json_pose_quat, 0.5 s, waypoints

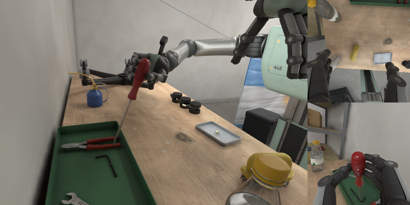R 750 13 250, 65 76 -1, 73 -61 30, 26, tips 0 -23 144, 23 19 146, 0 21 146, -23 17 146. L 549 198 310, 0 0 -100, 0 -100 0, 126, tips 0 76 145, 23 -74 147, 0 -74 147, -23 -74 147. Camera 893 467 344, -35 -87 -35, -93 35 7
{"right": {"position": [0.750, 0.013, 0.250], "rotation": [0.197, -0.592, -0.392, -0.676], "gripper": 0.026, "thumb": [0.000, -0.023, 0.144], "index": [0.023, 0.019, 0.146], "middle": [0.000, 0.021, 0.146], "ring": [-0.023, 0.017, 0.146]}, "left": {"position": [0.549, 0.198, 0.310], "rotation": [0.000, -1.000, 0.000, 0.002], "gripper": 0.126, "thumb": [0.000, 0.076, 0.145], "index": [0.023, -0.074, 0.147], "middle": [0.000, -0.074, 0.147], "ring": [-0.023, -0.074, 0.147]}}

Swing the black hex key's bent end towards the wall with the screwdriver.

{"right": {"position": [0.749, 0.026, 0.251], "rotation": [0.200, -0.591, -0.395, -0.674], "gripper": 0.011, "thumb": [0.000, 0.006, 0.130], "index": [0.023, 0.001, 0.139], "middle": [0.000, 0.006, 0.140], "ring": [-0.023, 0.000, 0.139]}, "left": {"rotation": [0.000, -1.000, -0.001, 0.001]}}
